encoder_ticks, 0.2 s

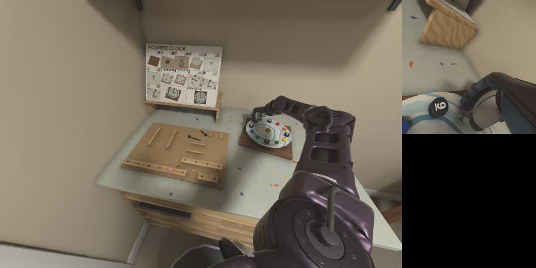R joints 88 80 -113 49 128 -33 -32, 452 -642 57, 8 -3 -100, 96 -28 8, 8, tips 14 28 103, 20 48 105, 4 49 105, -8 36 47, -18 35 43. Torso joints 606. Base. Head -34 44. Camera 117 -47 532, 60 -40 -69, -56 -83 0
3050,2955,760,2603,3505,1676,1689,8,14,28,103,20,48,105,4,49,105,-8,36,47,-18,35,43,606,0,0,2048,1663,2544

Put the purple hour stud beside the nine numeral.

3027,2943,767,2583,3536,1677,1665,0,15,50,94,17,36,101,4,37,99,-9,35,47,-18,34,43,606,0,0,2048,1663,2544
